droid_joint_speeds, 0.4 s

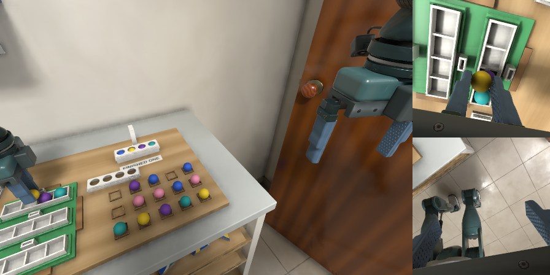R joints 129 65 -95 122 -60 106 -119, 323 -258 256, 0 0 -100, 0 -100 0, 110. L joints 111 64 -116 99 -82 82 -38, 457 357 80, 0 0 -100, 94 34 0, 26. Torso joints 354. Base. Camera 116 -10 448, 81 -10 -58, -12 -99 0

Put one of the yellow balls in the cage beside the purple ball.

[0.00, 0.00, 0.00, 0.00, 0.00, 0.00, 0.00, 0.00, -0.01, 0.05, -0.07, -0.11, -0.01, -0.06, -0.16, 0.78, -0.001, 0.000, 0.000, 0.000]
